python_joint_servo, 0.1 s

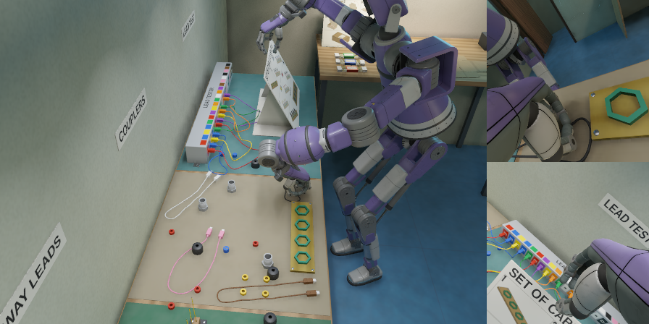R joints 151 69 -98 131 80 -88 70, 442 -238 332, 1 -1 -100, 99 -16 1, 23, tips 15 27 125, 24 66 125, 6 66 125, -10 40 66. L joints 103 32 -104 58 110 -98 -152, 479 248 0, 0 0 -100, 100 7 0, 0, tips 18 -40 107, 19 -53 108, 7 -44 65, -10 -43 58. Torso joints 422. Base. Camera 912 1251 966, -19 -77 -60, -97 24 -1
right.servo_j([2.638, 1.201, -1.703, 2.280, 1.388, -1.540, 1.218])
right.gripper.move(0.023)
right.move_thumb(0.015, 0.027, 0.125)
right.move_index(0.024, 0.066, 0.125)
right.move_middle(0.006, 0.066, 0.125)
right.move_ring(-0.010, 0.040, 0.066)
left.servo_j([1.800, 0.560, -1.817, 1.010, 1.915, -1.717, -2.646])
left.gripper.move(0.000)
left.move_thumb(0.018, -0.040, 0.107)
left.move_index(0.019, -0.053, 0.108)
left.move_middle(0.007, -0.044, 0.065)
left.move_ring(-0.010, -0.043, 0.058)
torso.move(0.422)
base.move(0.000, 0.000, 0.000)

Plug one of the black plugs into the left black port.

right.move_index(0.024, 0.065, 0.125)
left.gripper.move(0.001)
left.move_thumb(0.018, -0.034, 0.107)
left.move_index(0.018, -0.061, 0.108)
left.move_middle(0.007, -0.042, 0.070)
left.move_ring(-0.010, -0.042, 0.063)
